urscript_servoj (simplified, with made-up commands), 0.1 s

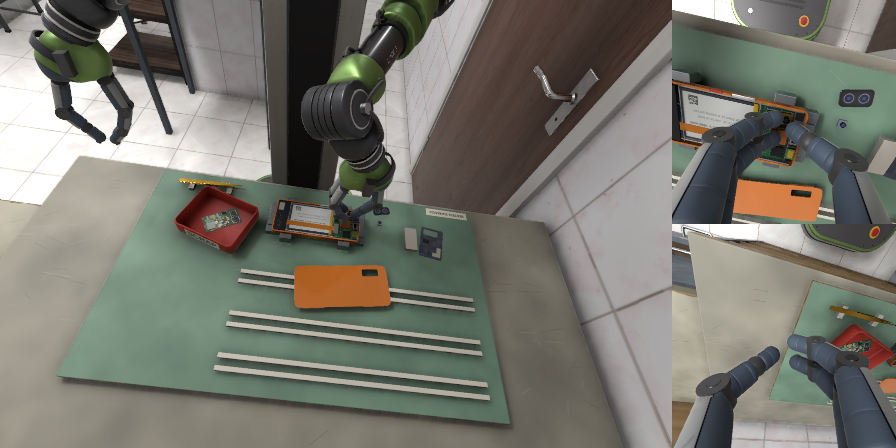R joints 8 -24 118 -32 -66 -105, 383 -301 980, 24 8 -97, -32 95 0, 8, tips 0 -13 145, 12 12 147, -12 12 147. L joints -23 0 83 -31 -101 -64, 418 128 889, -1 -7 -100, -9 99 -7, 3, tips 0 11 146, 12 -10 146, -12 -10 146. Torso joints 827. Base. Camera 797 59 1388, -57 7 -82, -6 99 13
right: servoj([0.1402, -0.4157, 2.0546, -0.5629, -1.1451, -1.8307])
right: rq_move(239)
right: set_thumb([0.000, -0.013, 0.145])
right: set_index([0.012, 0.012, 0.147])
right: set_middle([-0.012, 0.012, 0.147])
left: servoj([-0.4005, 0.0046, 1.4501, -0.5472, -1.7629, -1.1091])
left: rq_move(249)
left: set_thumb([0.000, 0.011, 0.146])
left: set_index([0.012, -0.010, 0.146])
left: set_middle([-0.012, -0.010, 0.146])
set_torso([0.827])
set_base([0.000, 0.000, 0.0000])

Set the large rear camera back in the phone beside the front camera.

right: set_middle([-0.012, 0.012, 0.146])
left: servoj([-0.3930, -0.0079, 1.4861, -0.5386, -1.7636, -1.1306])
left: rq_move(248)
left: set_thumb([0.000, 0.011, 0.145])
left: set_index([0.012, -0.010, 0.147])
set_base([0.000, 0.000, -0.0005])
